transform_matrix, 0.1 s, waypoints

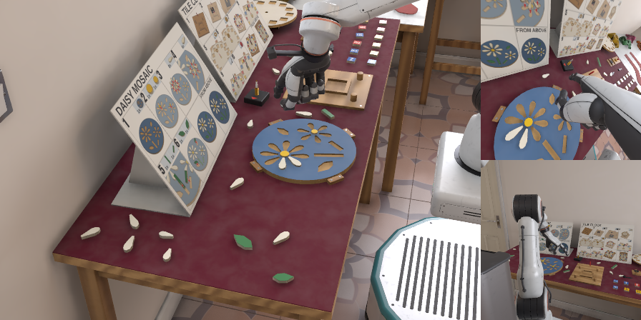R 531 167 78, -16 24 -96, 51 -81 -29, 0, tips 47 111 134, 38 203 138, 8 57 91, -14 53 85, -31 52 81. Base. Camera 241 1462 969, 26 -75 -61, -95 -31 -3
matrix: 0.843 0.514 -0.158 0.531 0.537 -0.809 0.239 0.167 -0.004 -0.287 -0.958 0.078; gripper: 0.000; thumb: 0.047 0.111 0.134; index: 0.038 0.203 0.138; middle: 0.008 0.057 0.091; ring: -0.014 0.053 0.085; little: -0.031 0.052 0.081
base: 0.000 0.000 0.000

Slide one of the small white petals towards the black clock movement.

matrix: 0.703 0.679 -0.211 0.532 0.711 -0.671 0.211 0.151 0.002 -0.298 -0.954 0.078; thumb: 0.047 0.111 0.135; middle: 0.008 0.056 0.091
